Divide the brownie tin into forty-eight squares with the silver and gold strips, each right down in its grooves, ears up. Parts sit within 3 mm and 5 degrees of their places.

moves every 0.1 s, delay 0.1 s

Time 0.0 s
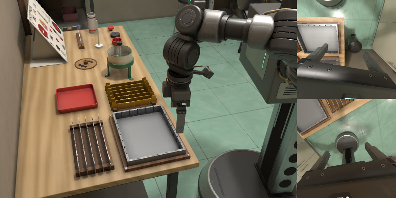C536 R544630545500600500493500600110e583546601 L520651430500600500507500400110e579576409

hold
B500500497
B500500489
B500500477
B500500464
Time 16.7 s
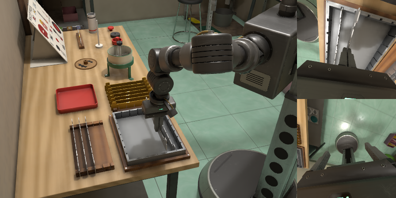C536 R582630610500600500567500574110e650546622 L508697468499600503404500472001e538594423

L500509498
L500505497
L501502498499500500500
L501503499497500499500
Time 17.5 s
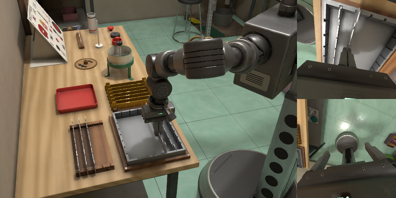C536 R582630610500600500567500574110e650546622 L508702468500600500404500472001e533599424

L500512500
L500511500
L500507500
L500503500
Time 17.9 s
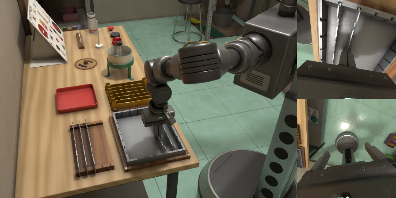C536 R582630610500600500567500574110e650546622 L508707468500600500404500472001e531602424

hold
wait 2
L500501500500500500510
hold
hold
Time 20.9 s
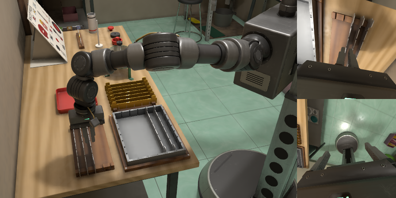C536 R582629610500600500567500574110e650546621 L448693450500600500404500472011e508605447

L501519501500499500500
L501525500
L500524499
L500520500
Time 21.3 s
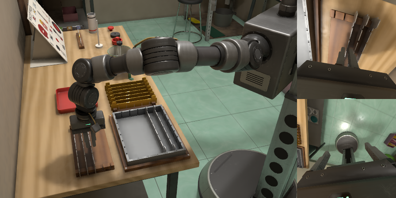C536 R582630610500600500567500574110e650546622 L448702450500600500404500471011e507610446

L500515501
L501509500
hold
hold
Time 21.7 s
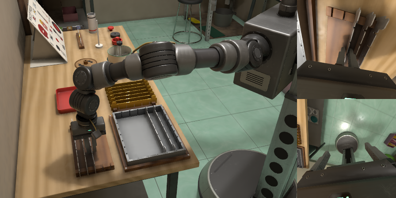C536 R582630610500600500567500574110e650546622 L448706451500600500404500471011e506612446

L500499500500500500489
hold
hold
hold
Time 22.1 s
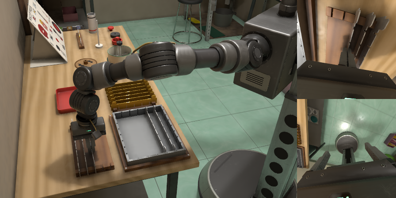C536 R582630610500600500567500574110e650546622 L448706451500600500404500471001e506612446

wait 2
L500485500
L502470501
L510462504
L523466507
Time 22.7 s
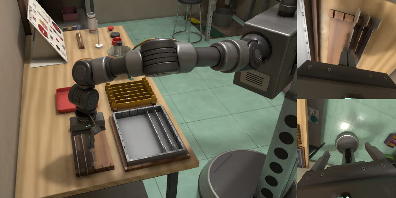C536 R582630610500600500567500574110e650546622 L449697451500600500404500471001e508607445

L536478511501501500500e527481474
L545491513e531481472
L552499514501500500500e532485472
L554501515e531490474
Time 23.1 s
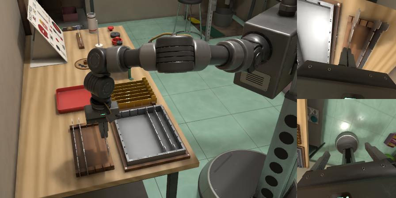C536 R582630610500600500567500574110e650546622 L465692456499600501404499472001e520601434

L554501515e530490478
L554500515501500499500e528487483
L554500516502500499500
L552501516
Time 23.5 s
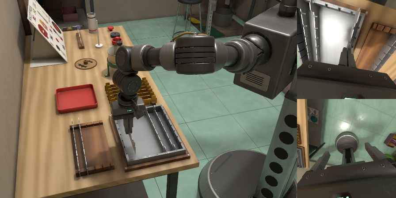C536 R582629610500600500567500574110e650546621 L486692462499600502404500472001e532596427

L543507513
L531513509501500500500
L516512505
hold
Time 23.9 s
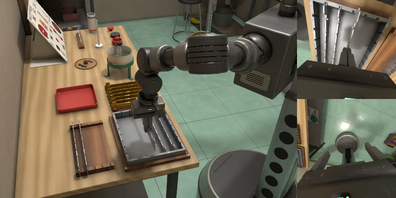C536 R582630611500600500567500574110e650546622 L499695466498600503404499472001e536595424

hold
hold
L500506500
L500511500
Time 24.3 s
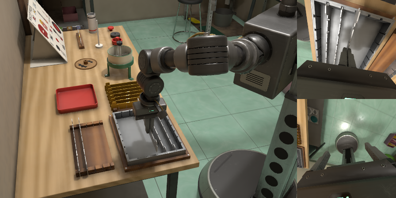C536 R582630610500600500567500574110e650546622 L500696466499600504404500472001e536596424

L501510498
L501504497
L501502498498500500500
L500502500497500499500
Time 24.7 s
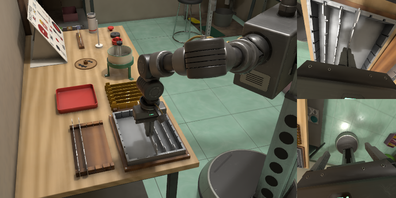C536 R582629610500600500567500574110e650546622 L500699465499600503404500472001e535597424

L500506500497500499500
L499508501
L500511501
L501512501
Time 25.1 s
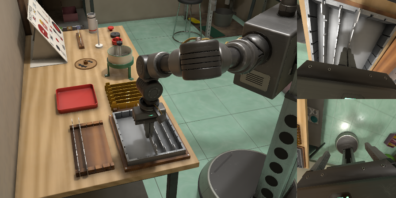C536 R582630610500600500567500574110e650546622 L499702466500600500404500472001e532600425

L501513500
L500511500
L500507500
hold
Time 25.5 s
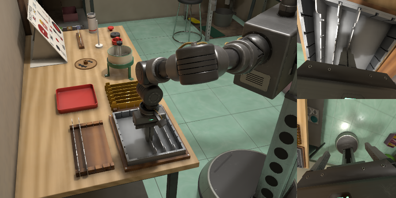C536 R582630610500600500567500574110e650546622 L500707466500600500404500472001e530603425

hold
L500501500500500500510
hold
hold
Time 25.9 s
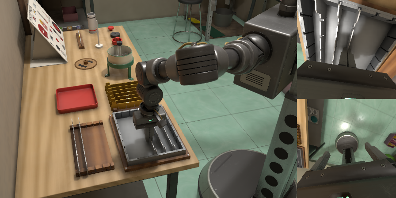C536 R582630610500600500567500574110e650546622 L500707466500600500404500472011e530603425

hold
L500491500
L500477500
L491467498
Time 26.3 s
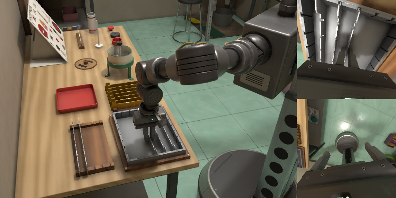C536 R582630610500600500567500574110e650546622 L499705466500600500404500472011e530602425

L476468494
L461478489
L451490486
L446498485
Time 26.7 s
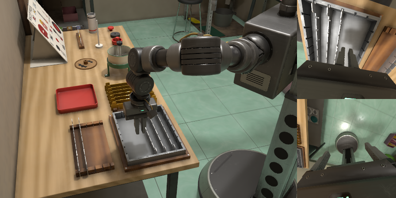C536 R582630611500600500567500574110e650546622 L486694462500600501404500472011e530598427

L446500485
L446499485
L448500485499500500500
L448500486
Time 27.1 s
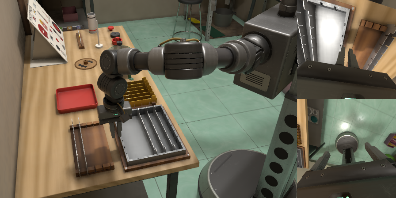C536 R582629610500600500567500574110e650546622 L465694456500600501404501472011e519604434

L450501486
L452500487
L458499489
L466499491
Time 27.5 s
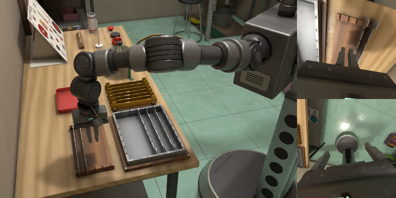C536 R582630610500600500567500574110e650546621 L447694450501600500404501471011e507606448

L480500494
hold
hold
L500499500
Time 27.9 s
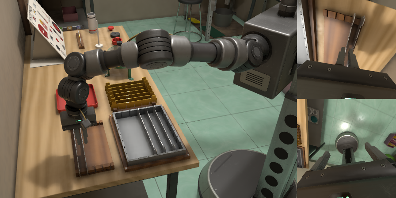C536 R582630610500600500567500574110e650546621 L442694449500600500404500472011e503607454

hold
hold
L500506500
L501515501
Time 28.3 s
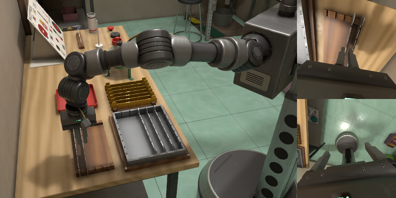C536 R582630611500600500567500574110e650546622 L442694449500600500404500472011e503607454

L501522501
L500524500
L500522500
L500518500
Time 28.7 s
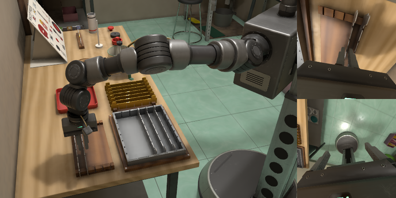C536 R582630610500600500567500574110e650546622 L442702449500600500404500472011e502610453

L500511500
L500505500
hold
L500499500500500500489
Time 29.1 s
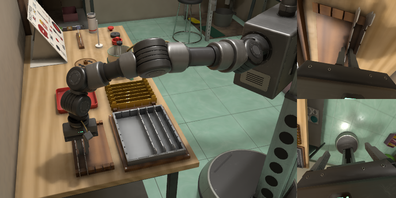C536 R582630610500600500567500574110e650546622 L442706449500600500404500472011e502613453

L500499500
hold
hold
hold
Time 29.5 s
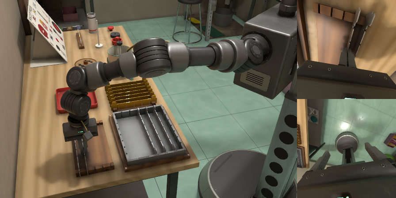C536 R582630610500600500567500574110e650546622 L442706449500600500404500472001e502613453

hold
L500486500
L502471501
L510462504
L521465506
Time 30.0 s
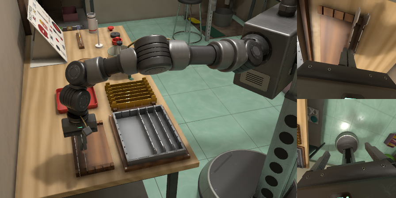C536 R582630610500600500567500574110e650546622 L443697449500600500404500472001e504608452

L534478508501500500500e527485466
L542491511e531489462
L548500514501500500500e533486465
L551501515501500500500e532485470
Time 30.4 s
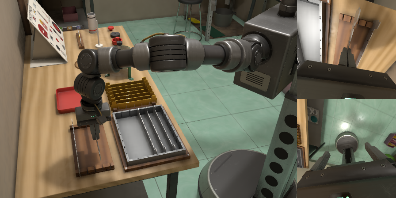C536 R582630610500600500567500574110e650546622 L455692453500600501404500472001e512604442

L553499515e532487473
L553499515502500500500e530489477
L552500514
L552501514
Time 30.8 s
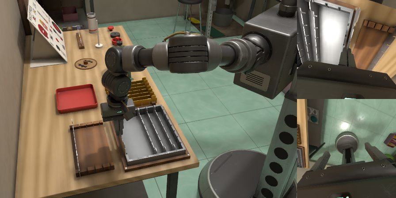C536 R582630611500600500567500574110e650546622 L475692459499600502404499472001e525599431

L543506512501500499500
L530512509
L516513505
L506507502
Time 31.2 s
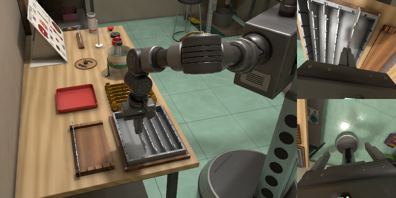C536 R582630611500600500567500574110e650546622 L491696464499600503404500472001e533597426

hold
hold
hold
hold
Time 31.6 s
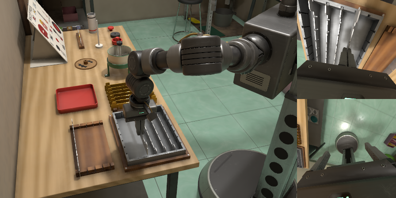C536 R582630610500600500567500574110e650546622 L491696464499600503404500472001e533597426

L500506501
L500510501
L501509499
L500504497500500501500
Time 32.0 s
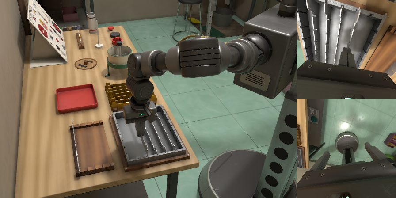C536 R582630610500600500567500574110e650546621 L491699464500600503404501472001e532598426

L500502498499500501500
L501503500498500500500
L501505501497500499500
L500508501
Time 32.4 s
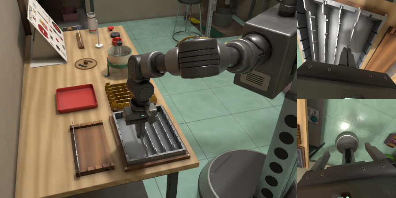C536 R582630611500600500567500574110e650546621 L492700463499600502404500472001e531599426

L500511501
L500513500
L500513500
L500511501
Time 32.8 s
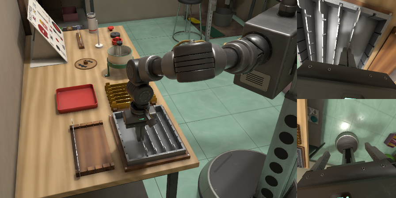C536 R582630610500600500567500574110e650546622 L491705463500600500404500472001e528603426

L500507501
hold
L500501500
hold
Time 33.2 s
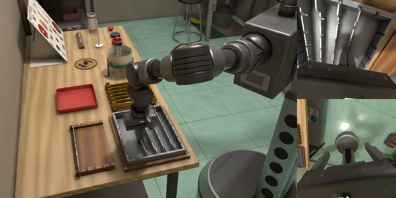C536 R582630611500600500567500574110e650546622 L491707464500600500404500472001e527604426

hold
L500501500500500500510
hold
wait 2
L500491500
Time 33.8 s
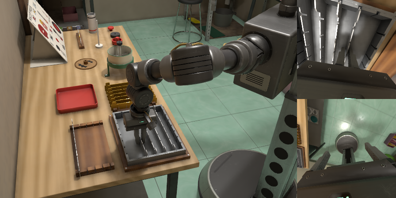C536 R582630610500600500567500574110e650546622 L491707464500600500404500472011e527604426

L500477500
L492468498
L478468494
L463478489
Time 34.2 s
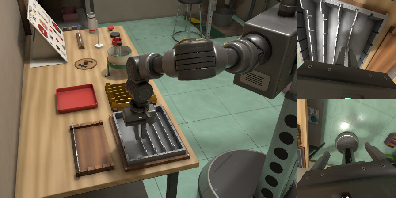C536 R582629610500600500567500574110e650546621 L490700463499600500404500472011e530600427

L452490486
L448498485
L447500485
L449500486
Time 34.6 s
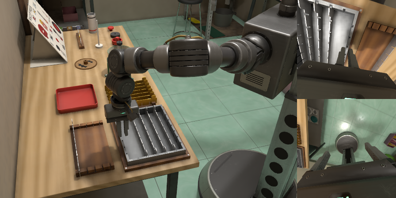C536 R582630610500600500567500574110e650546622 L474694458500600501404500472011e524601431

L450500486
L451499486
L451500485e468498545
L452500486e468499550
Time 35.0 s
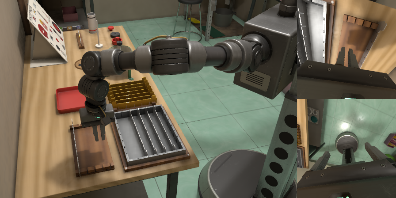C536 R582630610500600500567500574110e650546621 L452694452500600501404501471011e509604446

L457499489e471506547
L466499492
L481500495
L493500497
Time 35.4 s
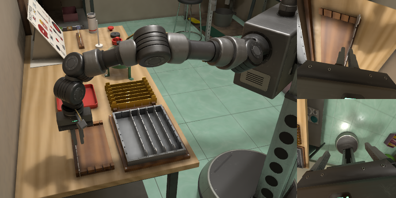C536 R582630611500600500567500574110e650546622 L436694447500600500404500472011e499608461

L499499499
hold
hold
L500506501
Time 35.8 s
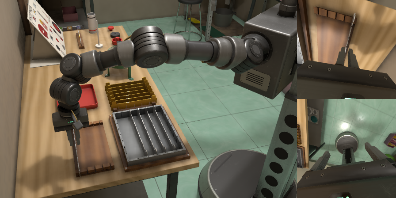C536 R582629610500600500567500574110e650546622 L436693447500600500404500472011e499608461

L500515500
L500522500
L500524500
L500521501
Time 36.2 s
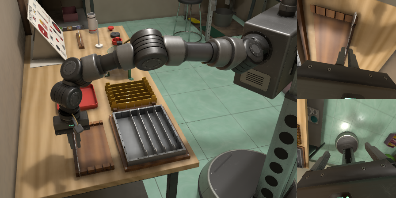C536 R582630610500600500567500574110e650546622 L435700447500600500404500472011e499612460

L501518500
L500511500500500500500
hold
hold
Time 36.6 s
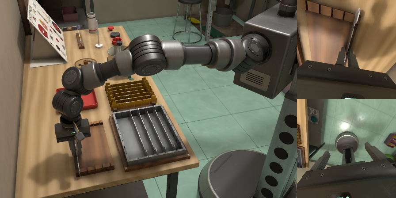C536 R582630610500600500567500574110e650546622 L436706447500600500404500472011e498615460

L500500500500500500489
L500500500
hold
hold
